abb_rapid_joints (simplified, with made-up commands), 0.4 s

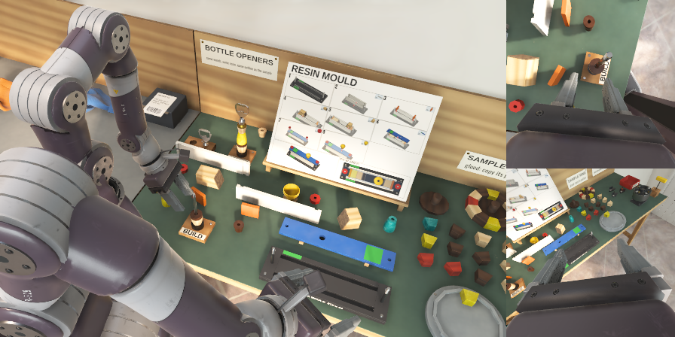R joints 31 -18 22 146 114 39 30, 381 -233 339, 81 18 -55, 24 -97 4, 94. L joints 46 -2 66 119 99 28 -7, 258 247 102, 35 -30 -89, -66 -75 0, 47. Torso joints 771. Base. Camera 144 -449 961, 28 62 -73, 92 -39 2
T_ROB_R: MoveAbsJ [30.9,-17.6,22.0,145.9,113.9,38.6,30.0], v10, fine, tool0;
T_ROB_R: g_MoveTo 94.0;
T_ROB_L: MoveAbsJ [46.3,-1.9,65.5,119.3,98.5,27.9,-7.0], v10, fine, tool0;
T_ROB_L: g_MoveTo 47.1;
Set_torso [770.6];
Set_base [0.0,0.0,0.0];

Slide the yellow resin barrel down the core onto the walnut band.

T_ROB_R: MoveAbsJ [30.9,-17.7,22.0,146.0,113.9,38.5,30.0], v10, fine, tool0;
T_ROB_L: MoveAbsJ [59.5,-2.6,63.9,120.8,98.9,23.1,-4.6], v200, fine, tool0;
